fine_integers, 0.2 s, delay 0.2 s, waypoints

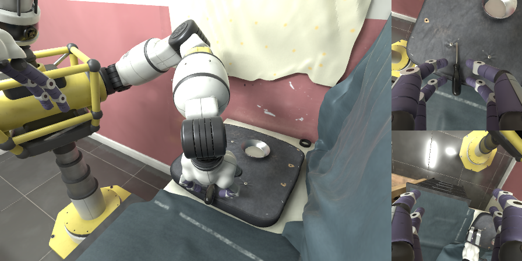R 479 -82 373, 0 0 -100, -58 81 0, 202, tips 29 -117 235, 29 116 235, -29 116 235, -29 -116 235. L 762 333 100, -25 36 -90, 82 57 0, 50, tips 29 38 235, 29 -38 234, -29 -42 234, -29 42 235. Camera 1106 -32 672, -62 53 -58, 65 76 0
47855,-8198,37295,9605,-29905,7,20170,2948,-11663,23464,2948,11639,23471,-2948,11639,23471,-2948,-11640,23471,76213,33257,10039,-12572,-24160,-2947,4994,2948,3783,23499,2948,-3771,23447,-2948,-4184,23443,-2948,4186,23462

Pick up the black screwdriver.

47888,-8186,37292,9602,-29909,-4,20170,2948,-11659,23465,2948,11634,23473,-2948,11634,23473,-2948,-11634,23473,77016,31444,10269,-11596,-23849,-5190,4951,2948,3772,23500,2948,-3751,23488,-2948,-4172,23410,-2948,4133,23400
